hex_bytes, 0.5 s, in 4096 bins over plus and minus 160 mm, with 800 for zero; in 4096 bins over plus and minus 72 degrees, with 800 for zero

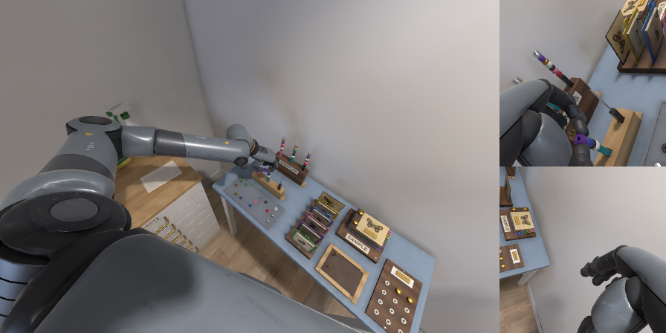R 708 197 -139, 1 96 -28, 13 28 95, 96, tips 17 -13 122, 29 106 123, 6 107 125, -18 107 121. L 64 596 431, -1 100 2, -98 0 -20, 0, tips 17 -33 107, 25 -56 108, 6 -44 66, -13 -42 59. Base. Head 22 53. Camera 1558, 0 80 60, 100 0 0

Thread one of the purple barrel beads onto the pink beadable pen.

80080080080080080000080080080080080080080080080080080080049A88370F805803874FFC800800800800800800800800800800800800800800800800800
